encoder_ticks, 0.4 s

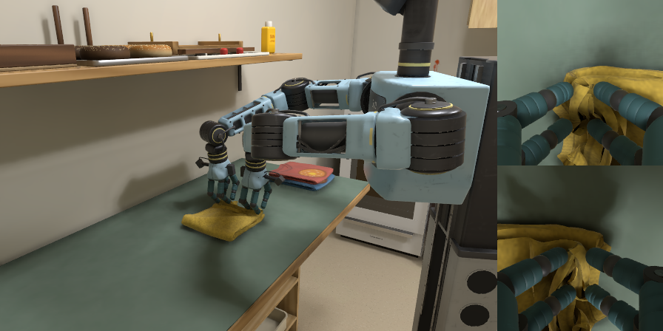R joints 87 38 -106 80 -90 81 -25, 515 -237 840, -11 -11 -99, -37 -92 15, 14, tips 19 -18 129, 19 12 128, -19 12 127, -19 -12 127. L joints 84 -18 -106 61 -88 65 147, 411 -194 839, 2 -17 -99, 38 91 -15, 16, tips 19 19 129, 19 -13 128, -19 -15 128, -19 14 128. Torso joints 684. Base. Camera 252 833 1315, 16 -93 -32, -99 -17 -1
3038,2479,844,2956,1022,2972,1760,14,19,-18,129,19,12,128,-19,12,127,-19,-12,127,3005,1847,838,2745,1051,2782,3724,16,19,19,129,19,-13,128,-19,-15,128,-19,14,128,684,0,0,2048

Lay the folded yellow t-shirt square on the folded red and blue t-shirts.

3049,2495,833,2970,1013,3000,1761,18,19,-18,130,19,16,130,-19,16,130,-19,-15,130,2993,1832,852,2726,1059,2767,3716,17,19,18,130,19,-16,131,-19,-17,130,-19,17,130,684,0,0,2048
